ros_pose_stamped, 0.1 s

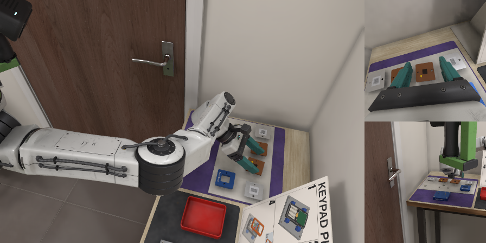R 934 -292 60, 39 -71 -59, -87 -49 0, 70. Base. Camera 423 -547 829, 41 52 -75, 79 -62 0
pose: {position: {x: 0.9344, y: -0.2920, z: 0.0604}, orientation: {x: 0.768, y: -0.451, z: 0.391, w: 0.231}}
gripper: {position: 0.0700}
base: {forward: 0.0000, left: 0.0000, turn_left: 0.000}

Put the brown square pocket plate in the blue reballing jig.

pose: {position: {x: 0.9400, y: -0.2911, z: 0.0441}, orientation: {x: 0.768, y: -0.451, z: 0.392, w: 0.231}}
